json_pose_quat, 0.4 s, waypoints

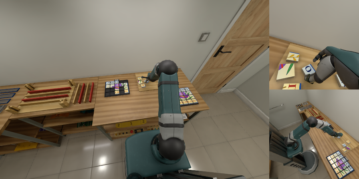R 736 -80 51, 24 20 -95, 88 -45 13, 34, tips 15 13 125, 16 81 126, 6 43 74. Base. Head -8 51. Camera 15 162 796, 62 -9 -78, -14 -99 0
{"arm": {"position": [0.736, -0.080, 0.051], "rotation": [0.019, -0.837, -0.524, -0.156], "gripper": 0.034, "thumb": [0.015, 0.013, 0.125], "index": [0.016, 0.081, 0.126], "middle": [0.006, 0.043, 0.074]}, "base": [0.000, 0.000, 0.000], "head": [-0.141, 0.891]}

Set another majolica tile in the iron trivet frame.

{"arm": {"position": [0.736, -0.082, 0.041], "rotation": [0.103, -0.888, -0.377, -0.244], "index": [0.015, 0.080, 0.126], "middle": [0.007, 0.043, 0.074]}, "base": [0.000, 0.000, 0.001], "head": [-0.141, 0.890]}
